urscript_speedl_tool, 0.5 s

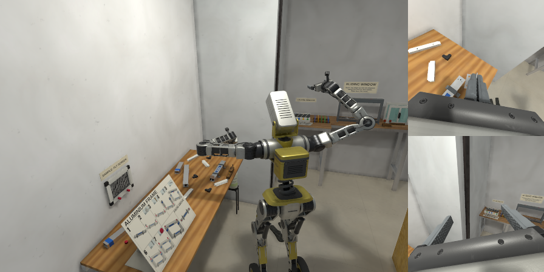R 782 382 1740, -3 7 100, 96 -26 5, 110. L 152 840 1806, -3 63 77, 100 -1 4, 2. Base. Camera 1061, -2 39 92, 100 6 0

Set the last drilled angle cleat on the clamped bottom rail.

speedl(in_tool([0.000, 0.000, 0.000, 0.00, 0.00, 0.00]), a=5) # right
rq_move(0) # right
speedl(in_tool([-0.008, -0.035, 0.076, 0.65, 0.01, -0.56]), a=5) # left
rq_move(255) # left
set_base([0.000, 0.000, 0.000])
